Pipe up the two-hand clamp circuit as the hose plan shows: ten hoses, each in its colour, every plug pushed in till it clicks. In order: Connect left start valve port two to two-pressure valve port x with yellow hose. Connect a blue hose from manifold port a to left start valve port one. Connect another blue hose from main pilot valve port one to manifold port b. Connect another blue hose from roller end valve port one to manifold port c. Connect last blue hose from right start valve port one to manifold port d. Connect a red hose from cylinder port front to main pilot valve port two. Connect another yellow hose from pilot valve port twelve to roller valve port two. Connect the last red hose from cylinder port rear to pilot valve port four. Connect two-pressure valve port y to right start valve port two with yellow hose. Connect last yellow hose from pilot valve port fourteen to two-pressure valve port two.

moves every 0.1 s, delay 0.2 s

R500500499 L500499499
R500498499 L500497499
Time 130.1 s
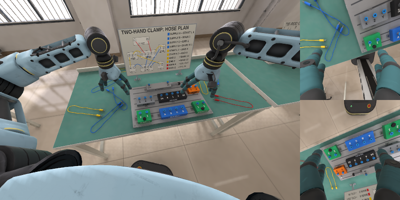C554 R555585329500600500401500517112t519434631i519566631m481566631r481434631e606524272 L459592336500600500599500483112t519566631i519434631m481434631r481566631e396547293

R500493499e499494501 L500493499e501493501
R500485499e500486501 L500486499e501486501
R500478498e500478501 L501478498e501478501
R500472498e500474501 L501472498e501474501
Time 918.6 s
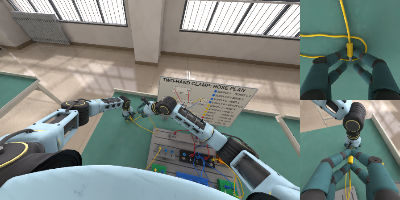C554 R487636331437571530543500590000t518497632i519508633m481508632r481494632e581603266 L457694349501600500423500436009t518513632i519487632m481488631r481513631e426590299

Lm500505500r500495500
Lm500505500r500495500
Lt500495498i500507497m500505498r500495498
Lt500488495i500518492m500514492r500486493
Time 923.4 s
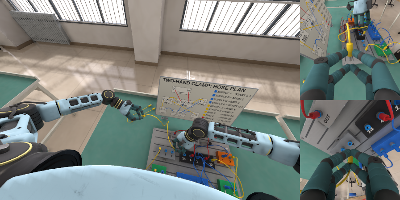C554 R543663282474595482557499418000t518497632i519507633m481507632r481494632e617579256 L487637320581553475470500405005t519510630i519489631m481496630r481506630e394576284

Rt500514493i500477488m500480490r500521489
Ri500476487m500479489r500522488 Lt500484492i501529482
Rt500515492i500475486m500478488r500523487
Ri500473485m500477487r500524486
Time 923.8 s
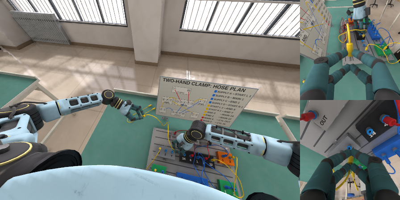C554 R543665282475595482557500418000t518497631i519507633m481507631r481495632e616579256 L487637320581553475470500405005t519511630i519489631m481496630r481506630e394576284

Rt500516491i500472484m500476486r500525485
R500500499t500517490i500471483m500475485r500526484
R499500500t500518490i500470482m500474484r500527483
Rt500519489i500469481m500473483r500528482
Ri500468479m500472482r500529480
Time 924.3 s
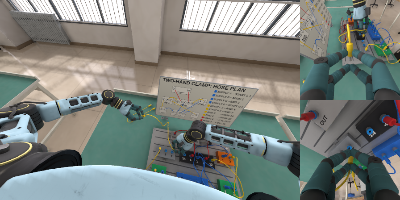C554 R543665282475595482557500418000t518497631i519507633m481507631r481495632e616580256 L487637320581553475470500405005t519511630i519489631m481496630r481506630e394576284

Rt500520488i500467478m500471481r500530479 Li501529482
Rt500519489i500469480m500472483r500529481 Li501529482
Rt500515492i500474485m500478487r500523486 Li501530482
Rt500511495i500480490m500484492r500517491 Li501530482
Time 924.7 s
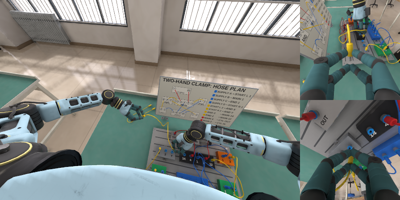C554 R543665282475595482557500418000t518498631i519507633m481507631r481495632e616580256 L487637320581553475470500405005t519511630i519489631m481496630r481506630e394576284

Rt500507497i500487494m500490496r500511495 Li501530482
Rt500507497r500511495 Li501529482
Rm500490496r500511495 Li501529482
Ri500486494 Li502530482
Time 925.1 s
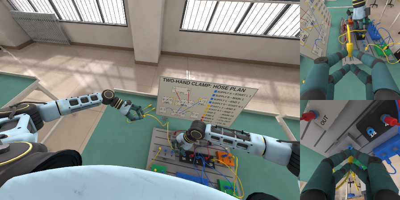C554 R543665282475595482557500418000t518497632i519508633m481508632r481494632e616580257 L487637320581553475470500405005t519511630i519489631m481496630r481506630e394576284

Rt500508496i500485493m500488495r500513494 Li502530482
Rt500509496i500483492m500487494r500514493 Li502530481
Rt500510495i500482491m500485493r500515492 Li502530481
Rt500511494i500481490m500484492r500517491 Li502530481
Rt500512494i500480489m500483491r500518490 Li502530481
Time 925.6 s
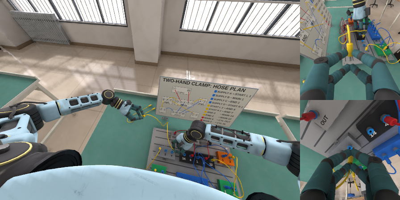C554 R543665282475595482557500418000t518497632i519508633m481507632r481494632e616580257 L487637320581553475470500405005t519511630i519489631m481496630r481506630e394576284

Rt500512494i500478489m500482491r500519490 Li502530481
Rt500513493i500477488m500481490r500520489 Li502530481
Rt500514493i500476487m500480489r500521488 Lt499484493i502530482
Rt500514492i500475486m500478488r500522487 Li502530482
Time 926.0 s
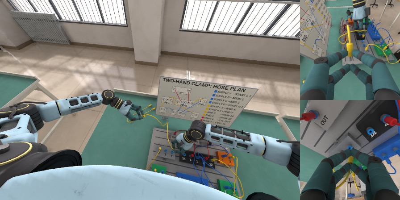C554 R543665282475595482557500418000t518497631i519508633m481507631r481495632e616580257 L487637320581553475470500405005t519511630i519489631m481496630r481506630e394576284

Rt500515492i500474485m500477487r500524486 Li502530481
Rt500516491i500473484m500476486r500525485 Li502529481
Rt500514492i500475486m500479488r500522487 Lt501484492i502529481
R500501499t500510495i500481490m500485492r500516491 Li502529481
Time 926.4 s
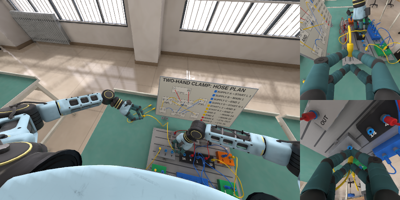C554 R543665282475595482557500418000t518498631i519507633m481507631r481495632e616580257 L487637320581553475470500405005t518511631i519489631m481496630r481506630e394576284

R499504499499500503500t500506497i500487494m500490496r500511495 Li502529482
R498509500497500505500 Li502529482
R498511502496500506500t500507497m500490496r500511495 Li502529482
R498512502497500506500 Li502529482
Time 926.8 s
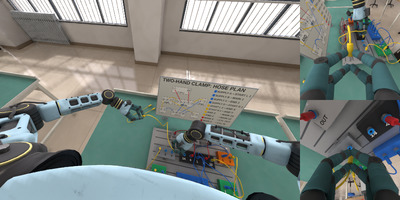C554 R543667282472594480557500418000t518497631i519508633m481507632r481494632e616580256 L487637320581553475470500405005t518511630i519490631m481496630r481506630e394576284

R499510501498500504500t500508496i500485493m500489495r500512494 Li502529482
R499508499t500509496i500484492m500487494r500514493 Li502529482
R501506499t500510496i500483492m500486494r500515493 Li502529482
R501504498t500511495i500481491m500485493r500516492 Li502529482
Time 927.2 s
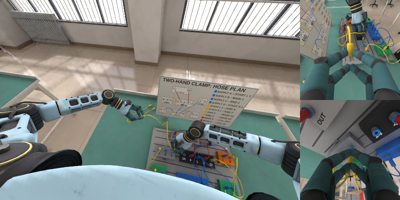C554 R542671283467592477557500418000t518497631i519508633m481507631r481494632e614582257 L487637320581553475470500405005t518511630i519490631m481496630r481506630e394576284

R501503498i500480490m500484492r500517491 Li502529482
Rt500512494i500479489m500482491r500519490 Li502529482
R501501498t500513493i500478488m500481490r500520489 Li502529482
Ri500477487m500480489r500521488 Li502529482
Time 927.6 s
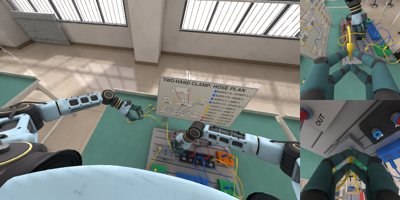C554 R542672283467592477557500418000t518497631i519508633m481507631r481494632e614583257 L487637320581552475470500405005t518511630i519490631m481496630r481506630e394576284

Rt500514492i500475486m500479488r500522487 Li502529482
Rt500515492i500474486m500478488r500523487 Li502529482
Ri500473485m500477487r500524486 Li502529482
Rt500516491i500472483m500476486r500525484 Li502529482
Rt500517490i500471482m500475485r500527483 Li502529482
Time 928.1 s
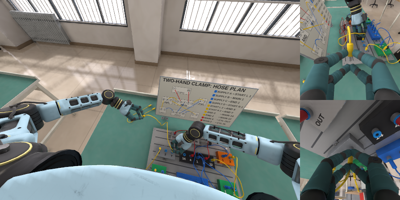C554 R542672283467592477557500418000t518498631i519507633m481507631r481495632e614583257 L487637320581552475470500405005t518511630i519490631m481496630r481506630e394576284

Rt500518490i500470481m500474484 Li502529482
Rt500518489i500469480m500473483r500529481 Li502529482
Rt500519489i500468479m500472482 Li502529481
Rt500520488i500467478m500471481r500531479 Li502529481
Ri500466477m500470480r500531478 Li502529482
Rt500521487i500465476m500469479r500532477 Li502529482
Rt500522486i500464475m500468478r500533476 Li502529482
Ri500463474m500467477r500534475 Li502529481
Rt500523485i500462472m500466476r500535474 Li502529481
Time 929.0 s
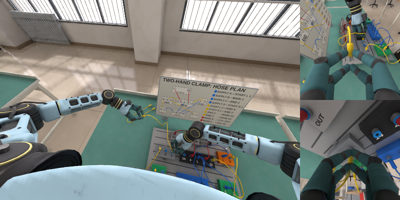C554 R542672283467592477557500418000t518498631i519507633m481507631r481495632e614583257 L487637320581552475470500405005t518511630i519490631m481496630r481506630e394576284

Ri500461471m500465475r500536473 Li502529482
R502501498t500524484i500461470m500464474r500537472 Li502529482
R503502497t500525483i500460468m500464472r500538470 Li502529482
R503504496i500459467m500463471r500538469 Li502529481
R503505496t500526482i500458466m500462470r500539468 Li502529481
R502507497i500458465m500462469r500540467 Li502529481
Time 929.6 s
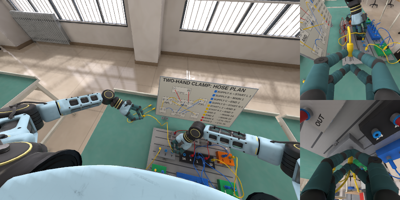C554 R543672283467592477557501418000t518498630i519507633m481506631r481495632e614583256 L487637320581552475470500405005t518511630i519490631m481496630r481506630e394576284

R501508498t501527481i500457464m500461468r500541466 Li502529482
R501508498t501527480i500456462m500460466r500541464 Li502529482
R501509497t500528479i500456461r500542463 Li503529482
R502511497i500455460m500459464r500542462 Li503529481
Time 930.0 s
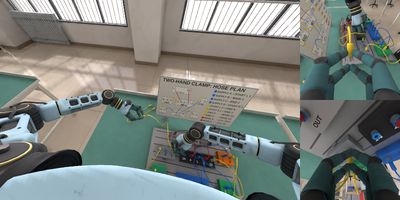C554 R543673283466591477557501418000t518499630i519507633m481506631r481495632e614583256 L487637320581552475470500405005t518511630i519490631m481496630r481506630e395576284

R502511498t500529478i500454458m500458463r500543460 Li503529481
Ri500454457m500458462 Li503529481
Rt500530477i500453456m500457461r500544458 Li503529482
Rt500530476i500453454m500457459r500544457 Li503529482
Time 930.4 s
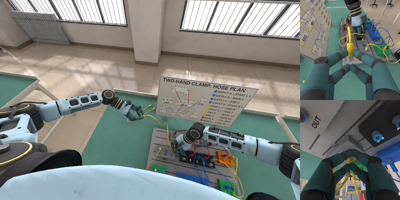C554 R543675283466591477557501418000t518499630i519507633m481506631r481495632e614584257 L487637321581552475470500405005t518511630i519490631m481496630r481506630e395576284

Ri500452453m500456458r500545456 Li503529481
Rt500531475r500545455 Li503529481
Li503529481
Lt500484493i503529482
Li503529481
Li503529481
Li503529481
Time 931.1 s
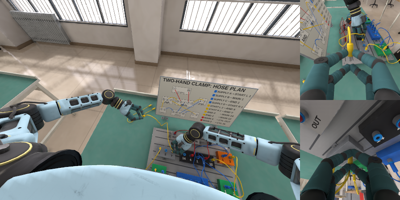C554 R543675283465591477557501418000t518499630i519508633m481506631r481495632e614584257 L487637321581552475470500405005t518511631i519490631m481496630r481506630e395576285

Li503529482
Li503529482
Li503529482
Li503529482
Li503529482
Li503529482
Li503529482
R502506497 Li503529482
R502503497 Li503529482
R502500497 Li503529482
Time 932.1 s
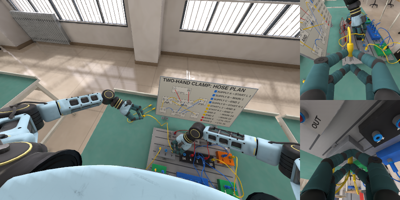C554 R543675283465591477557501418000t518499630i519508633m481506631r481495632e614584257 L487637321581552475470500405005t518511631i519490631m481496630r481506630e395576284

R502498497t501530476 Li503529482
R501497498t501524482i500458464m500462468r500539466 Li503529482
Rt500506494i500479485m500482488r500518487 Lt500483492i503529482
Rt500489501i500502497m500504499r500495498 Li503529482
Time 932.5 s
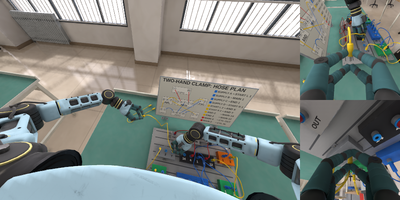C554 R543674282467592477557500418000t519499630i519508633m481506631r481495632e614583256 L487637320581552475470500405005t518511631i519490631m481496630r481506630e394576284

Rt500487501i500508498m500509500r500490499 Li503529482
R500499499i500508500m500510501r500490500 Li503529482
Rt500494501m500509501r500492500 Li503529482
Rm500503501r500497501 Li503529482
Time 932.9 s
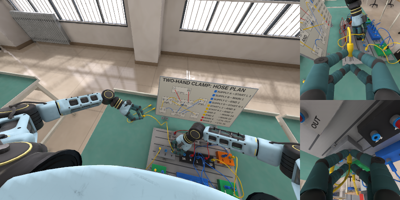C554 R543674282467592477557500418011t519486631i519513631m481514631r481485631e614583256 L487637320581553475470500405005t518511631i519490631m481496630r481506630e394576284

Rr500500501 L500500499i503529482
R502493500m500499500r500502500 Li503529482
R505483502500501500500 Li503529482
R509469504501505498500 Li503529482
